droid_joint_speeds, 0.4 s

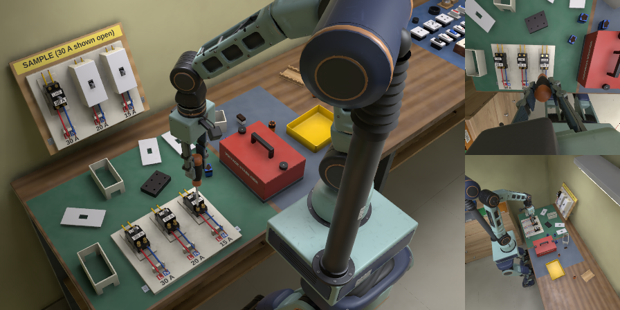R joints -23 5 13 125 -2 50 20, 320 204 1018, 0 0 -100, 29 -96 0, 32. Torso joints 366. Base. Camera -399 664 1920, 55 -44 -71, -62 -79 1

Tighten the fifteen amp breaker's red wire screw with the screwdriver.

[-0.15, 0.03, -0.13, -0.04, -0.01, 0.01, 2.22, 1.00, 0.000, 0.000, 0.000, 0.000]
